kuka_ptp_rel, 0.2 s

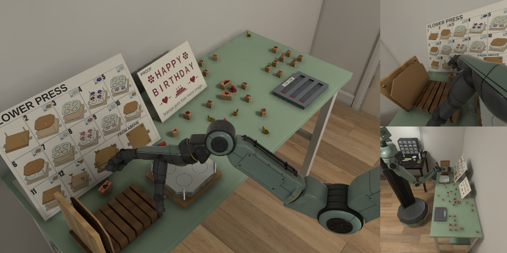R joints -73 22 99 22 -65 40, 159 692 99, -59 49 -65, 63 78 2, 115, tips 20 -37 133, 28 149 132, 5 149 134, -17 150 129. Torso joints 535. Base. Camera -359 512 823, 72 4 -69, 5 -100 -1

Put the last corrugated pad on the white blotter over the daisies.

PTP_REL {A1 -0.72, A2 -0.45, A3 -3.38, A4 5.81, A5 7.54, A6 0.81}
